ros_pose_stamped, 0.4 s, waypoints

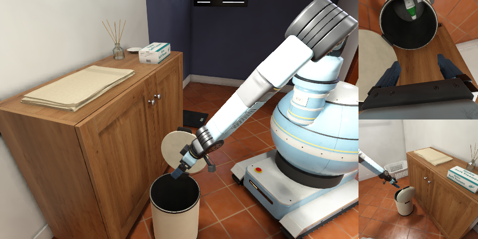R 840 -21 536, 32 -42 -85, 79 61 0, 94. Camera 1135 608 1185, -36 -78 -51, -91 43 -1
pose: {position: {x: 0.8400, y: -0.0206, z: 0.5362}, orientation: {x: 0.423, y: 0.863, z: -0.122, w: 0.248}}
gripper: {position: 0.0940}

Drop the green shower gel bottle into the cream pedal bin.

finished: true
